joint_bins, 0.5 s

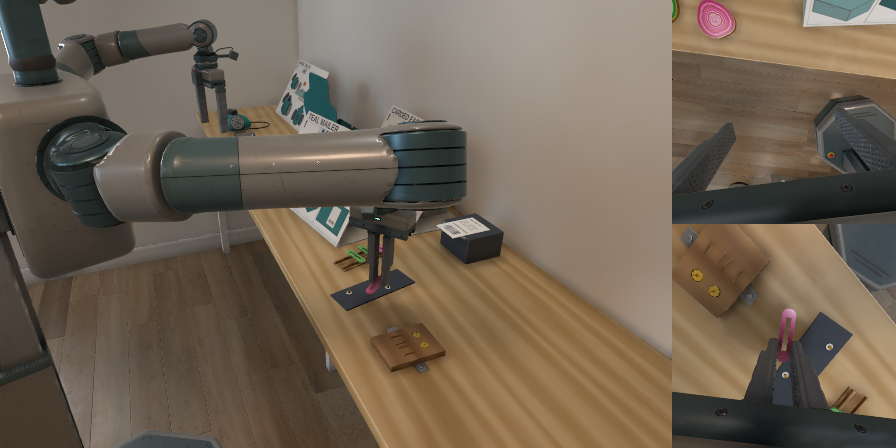R joints 102 51 -118 113 -90 70 39, 549 -293 86, 0 1 -100, -36 93 0, 16. L joints 106 69 -95 105 98 -98 36, 539 459 255, 0 0 -100, 0 -100 0, 128. Torso joints 760. Base. Camera -48 -918 665, 54 70 -46, 79 -61 0

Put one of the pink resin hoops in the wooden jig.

123 161 119 123 118 122 196 21 128 128 128 127 128 128 128 255 127 128 128 128
